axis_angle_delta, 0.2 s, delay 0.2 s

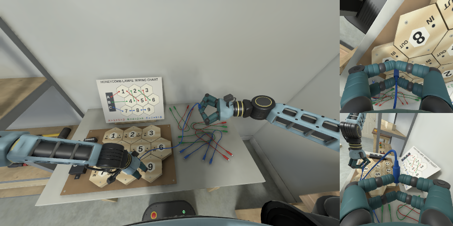R 449 -149 321, 29 91 -28, 93 -21 30, 5, tips 19 -10 108, 19 11 108, -19 5 107, -19 -5 107. L 315 127 105, 15 -17 -97, 73 69 0, 0, tips 19 4 110, 19 -6 110, -19 -9 108, -19 9 108. Base. Head -5 48. Camera 131 -7 670, 67 -6 -74, -9 -100 0

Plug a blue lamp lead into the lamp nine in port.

right position: 0.8 0.2 -11.9; rotation: 0.10 0.93 -0.36 0.1; gripper: 0.0; thumb: 0.0 0.6 -0.5; index: 0.0 -1.0 -0.8; middle: 0.0 -0.9 -0.8; ring: 0.0 0.9 -0.7
left position: -0.1 0.1 -0.7; rotation: 0.20 -0.01 0.98 0.9; thumb: 0.0 -0.6 -0.4; index: 0.0 0.9 -0.6; middle: 0.0 0.6 -0.4; ring: 0.0 -0.6 -0.4
base: 0.0 0.0 0.0
